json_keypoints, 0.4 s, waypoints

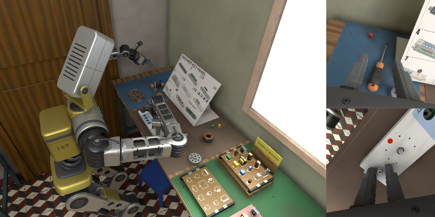R 393 -8 40, 1 -1 -100, 56 83 0, 16. L 559 458 200, 81 1 -59, 1 -100 -1, 40. Base. Camera 27 -795 932, 34 69 -64, 90 -45 0
{"right": {"points": [392.2, -7.1, 160.5, 382.8, -22.5, 40.5, 402.9, 7.0, 40.4]}, "left": {"points": [461.9, 456.8, 271.0, 559.0, 428.0, 200.0, 558.7, 487.7, 200.4]}, "base": [0.0, 0.0, 0.000]}

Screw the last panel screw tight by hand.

{"right": {"points": [392.8, -6.6, 160.5, 398.5, -24.7, 40.6, 387.4, 9.3, 40.3]}, "left": {"points": [462.0, 456.8, 271.0, 559.1, 427.9, 200.1, 558.8, 487.6, 200.5]}}
